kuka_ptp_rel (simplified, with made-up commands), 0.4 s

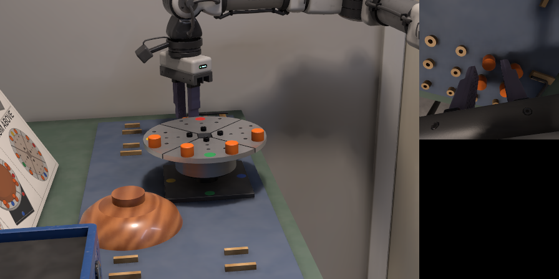R joints 76 96 -88 97 -84 91 -20, 711 -235 57, 0 0 -100, 67 -75 0, 32. Torso joints 570. Camera 589 959 446, 6 -94 -35, -100 -6 -3

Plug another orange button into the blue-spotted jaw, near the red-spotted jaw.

PTP_REL {A1 0.04, A2 -1.41, A3 -1.73, A4 0.29, A5 -1.63, A6 -1.55, A7 0.08}
